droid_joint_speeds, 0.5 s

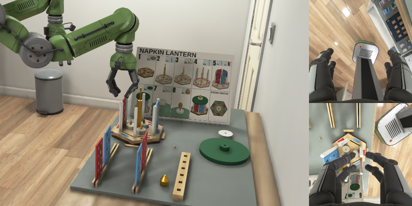R joints 3 -12 48 75 122 146 -23, 474 -214 189, 1 0 -100, -79 61 0, 23, tips 18 -19 147, 18 20 146, -18 19 146, -18 -19 147. L joints -6 -52 75 88 122 145 -131, 345 172 221, 0 0 -100, 20 -98 0, 126, tips 18 74 147, 18 -74 147, -18 -74 147, -18 74 147. Torso joints 832. Base. Camera -70 -1344 657, 48 79 -37, 87 -49 7

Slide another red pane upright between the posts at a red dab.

[0.66, 0.14, 0.08, -0.25, 0.04, -0.05, -0.59, 0.82, 0.000, 0.000, 0.000, 0.000, 0.000, 0.000, 0.000, 0.000, 0.000, 0.000, 0.000, 0.000, 0.00, 0.00, 0.00, 0.00, 0.00, 0.00, 0.00, 0.00, 0.000, 0.000, 0.000, 0.000, 0.000, 0.000, 0.000, 0.000, 0.000, 0.000, 0.000, 0.000, 0.000, 0.000, 0.000, 0.000]
